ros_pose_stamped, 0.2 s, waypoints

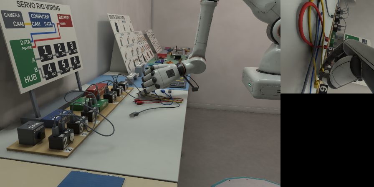R 653 49 29, 84 -23 -50, 32 94 10, 0, tips 32 50 176, 31 83 177, 8 53 98, -14 52 85, -30 52 79. Base. Camera 407 1161 344, 22 -94 -28, -97 -23 1
pose: {position: {x: 0.6530, y: 0.0487, z: 0.0285}, orientation: {x: 0.164, y: 0.851, z: -0.037, w: 0.498}}
gripper: {position: 0.0000}
thumb: {thumb_x: 0.0316, thumb_y: 0.0498, thumb_z: 0.1757}
index: {index_x: 0.0305, index_y: 0.0829, index_z: 0.1772}
middle: {middle_x: 0.0079, middle_y: 0.0525, middle_z: 0.0977}
ring: {ring_x: -0.0139, ring_y: 0.0522, ring_z: 0.0851}
little: {little_x: -0.0300, little_y: 0.0522, little_z: 0.0794}
base: {forward: 0.0000, left: 0.0000, turn_left: 0.000}

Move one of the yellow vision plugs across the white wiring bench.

pose: {position: {x: 0.6414, y: 0.0538, z: 0.0576}, orientation: {x: 0.147, y: 0.852, z: -0.014, w: 0.502}}
thumb: {thumb_x: 0.0326, thumb_y: 0.0528, thumb_z: 0.1747}
index: {index_x: 0.0305, index_y: 0.0789, index_z: 0.1762}
ring: {ring_x: -0.0140, ring_y: 0.0515, ring_z: 0.0857}
little: {little_x: -0.0291, little_y: 0.0523, little_z: 0.0794}
base: {forward: 0.0002, left: -0.0001, turn_left: 0.000}
